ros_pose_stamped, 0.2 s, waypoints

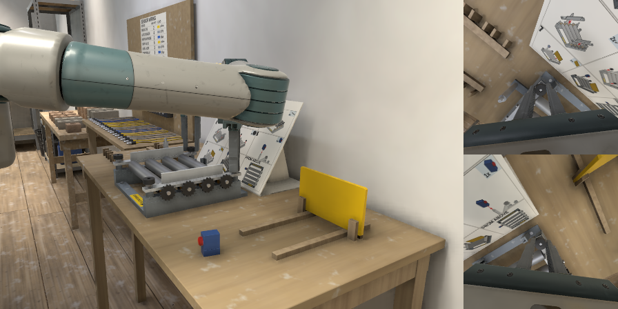R 644 -176 94, 0 0 -100, -76 -65 0, 28. L 695 99 93, 0 0 -100, 63 -78 0, 29. Base. Camera -27 -907 375, 65 72 -24, 74 -67 1
right_pose: {position: {x: 0.6443, y: -0.1763, z: 0.0937}, orientation: {x: -0.908, y: 0.418, z: -0.001, w: 0.001}}
right_gripper: {position: 0.0278}
left_pose: {position: {x: 0.6948, y: 0.0994, z: 0.0932}, orientation: {x: -0.943, y: -0.333, z: 0.001, w: 0.001}}
left_gripper: {position: 0.0290}
base: {forward: 0.0000, left: 0.0000, turn_left: 0.000}

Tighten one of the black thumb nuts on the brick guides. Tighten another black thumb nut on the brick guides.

right_pose: {position: {x: 0.6446, y: -0.1761, z: 0.0936}, orientation: {x: -0.830, y: 0.558, z: -0.001, w: 0.000}}
right_gripper: {position: 0.0190}
left_pose: {position: {x: 0.6946, y: 0.0990, z: 0.0932}, orientation: {x: -0.984, y: -0.178, z: 0.001, w: 0.001}}
left_gripper: {position: 0.0196}
base: {forward: -0.0001, left: -0.0001, turn_left: 0.000}
